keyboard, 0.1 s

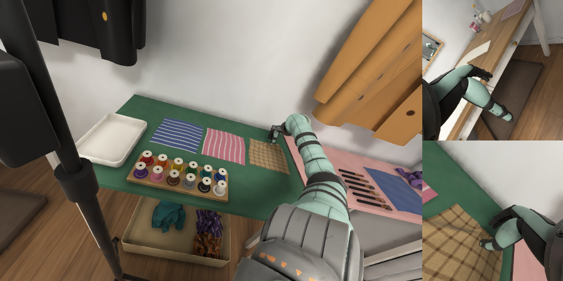R 435 453 640, 0 100 0, 16 0 99, 36, tips 13 15 104, 17 63 105, 3 64 105. L -542 331 32, 0 100 0, 89 0 -45, 81, tips 13 10 103, 18 -89 104, 3 -89 105. Base. Head -55 30. Camera 499, 17 63 76, 97 -26 0

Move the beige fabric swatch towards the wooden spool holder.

R> d11 s1 e2 x1
